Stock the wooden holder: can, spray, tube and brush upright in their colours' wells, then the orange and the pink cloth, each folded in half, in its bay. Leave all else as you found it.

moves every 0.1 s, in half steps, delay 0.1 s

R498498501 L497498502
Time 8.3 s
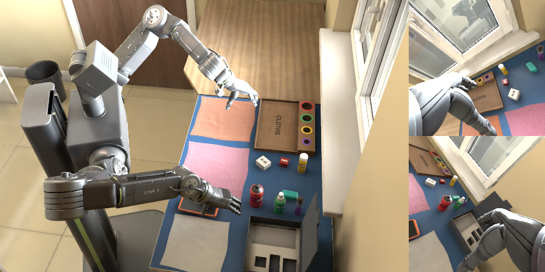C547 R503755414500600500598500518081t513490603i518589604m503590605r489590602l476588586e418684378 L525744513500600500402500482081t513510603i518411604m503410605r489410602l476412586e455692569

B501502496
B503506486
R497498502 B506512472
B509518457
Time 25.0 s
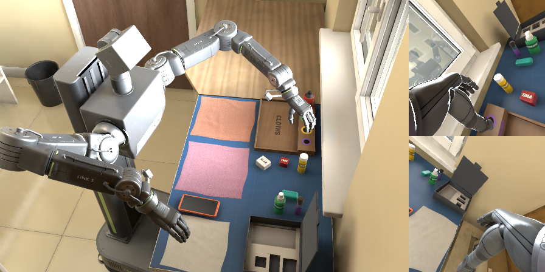C547 R468755399500600500592500462081t513490603i518589604m503590605r489590602l476588586e377684415 L577777509510598485443518580065t513499604i518422606m503423605r489422602l478424591e516728596

L443504356497550500500e544508411
L443504356497550500500e541510406
L443504356499548498500
L446504357499548498500
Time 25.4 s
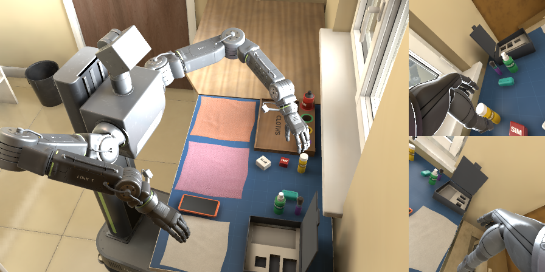C547 R468755399500600500592500462081t513490603i518589604m503590605r489590602l476588586e377684415 L570778489506598482464519591065t513499604i518422606m503423605r489422602l478424591e522729582

L446504357499548498500
L444506358497550500500e524536376
L443504356497550500500e516534368
L444504361497548500500e506534365
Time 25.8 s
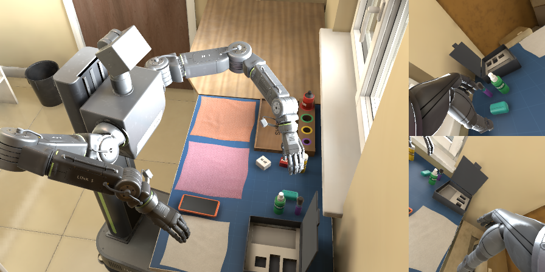C547 R468755399500600500592500462081t513490603i518589604m503590605r489590602l476588586e377684415 L562779466502598481489519598065t513499604i518422606m503423605r489422602l478424591e527734563

L451504377497542500500e498530374
L460502403497534500500
L473500438
hold
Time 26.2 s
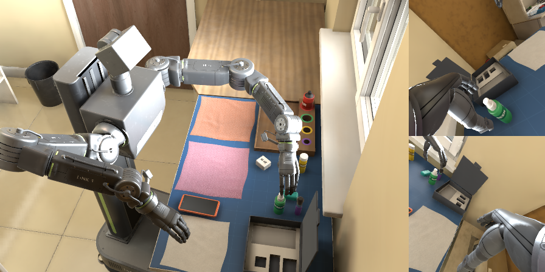C547 R468755399500600500592500462081t513490603i518589604m503590605r489590602l476588586e377684415 L555779449498598481509520598065t513499604i518422606m503423605r489422602l478424591e526738546

L494498492499504498500
hold
hold
hold
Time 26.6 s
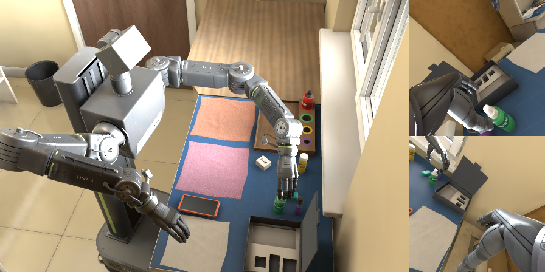C547 R468755399500600500592500462081t513490603i518589604m503590605r489590602l476588586e377684415 L554779447498598480511520597065t513499604i518422606m503423605r489422602l478424591e526738544

L498500501
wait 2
L500498503
L500500503
L500518503
L498540501
L498564501
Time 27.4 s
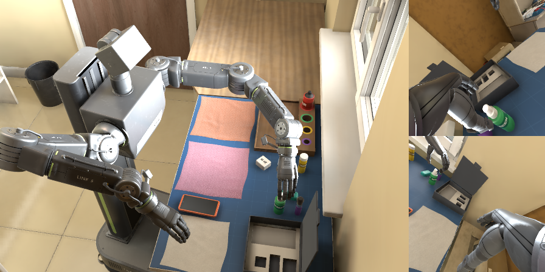C547 R468755399500600500592500462081t513490603i518589604m503590605r489590602l476588586e377684415 L554781447498598480511520597065t513499604i518422606m503423605r489422602l478424591e526740544

L498578501
L500576503
L498566504
L498542504
